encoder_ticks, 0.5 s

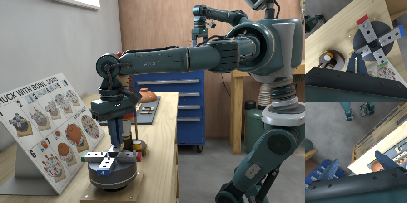R joints 116 34 -90 104 -66 98 -108, 402 -108 283, 0 0 -100, 0 100 0, 110. L joints 85 99 -87 61 92 -89 -53, 244 740 114, 0 0 -100, 26 97 0, 6. Torso joints 409. Base. Camera -249 1217 403, 58 -77 -26, -81 -59 -6
3364,2430,1021,3228,1300,3165,820,110,3013,3174,1061,2738,3091,1038,1441,6,409,0,0,2048

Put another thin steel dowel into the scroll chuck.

3364,2430,1021,3228,1300,3165,820,110,3012,3175,1060,2739,3092,1040,1441,16,409,0,0,2048
